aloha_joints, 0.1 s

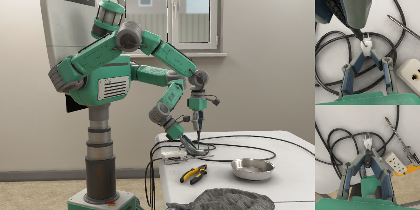R joints 122 -1 33 76 -34 -55 52, 580 -90 855, 0 0 -100, -20 -98 0, 16. L joints 85 -12 69 76 47 82 -68, 559 -97 758, 68 14 -72, 20 -98 0, 17. Torso joints 224. Base. Camera 1001 -1444 1168, -41 90 -15, 91 41 -1
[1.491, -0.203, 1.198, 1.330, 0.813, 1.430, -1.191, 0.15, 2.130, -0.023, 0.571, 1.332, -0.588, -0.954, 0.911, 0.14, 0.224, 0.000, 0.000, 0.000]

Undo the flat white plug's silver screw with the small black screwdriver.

[1.491, -0.203, 1.198, 1.329, 0.813, 1.428, -1.193, 0.08, 2.097, 0.029, 0.648, 1.335, -0.697, -0.988, 0.480, 0.07, 0.224, 0.000, 0.000, 0.000]
